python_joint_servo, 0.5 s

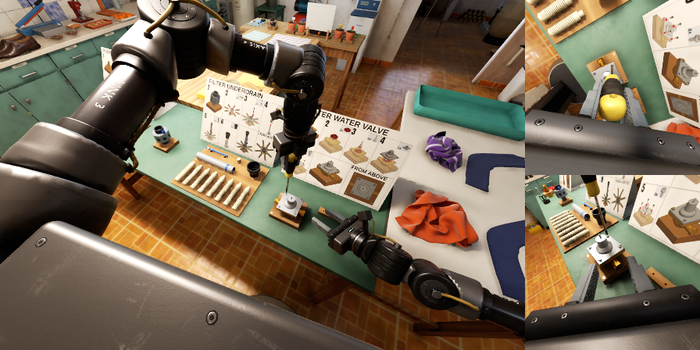R joints 43 45 -92 123 11 -31 -131, 449 -65 132, 55 72 -43, 79 -61 0, 46. L joints 105 7 -112 90 -70 15 34, 540 73 238, 0 0 -100, 67 -74 0, 33. Torso joints 817. Base. Camera 121 24 706, 58 20 -79, 32 -95 0
right.servo_j([0.749, 0.792, -1.613, 2.143, 0.185, -0.539, -2.288])
right.gripper.move(0.046)
left.servo_j([1.832, 0.128, -1.953, 1.563, -1.223, 0.259, 0.591])
left.gripper.move(0.033)
torso.move(0.817)
base.move(0.000, 0.000, 0.000)

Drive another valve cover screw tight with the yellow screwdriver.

right.servo_j([0.750, 0.793, -1.613, 2.146, 0.185, -0.540, -2.287])
left.servo_j([1.836, 0.132, -1.948, 1.579, -1.226, 0.258, 1.812])
left.gripper.move(0.000)
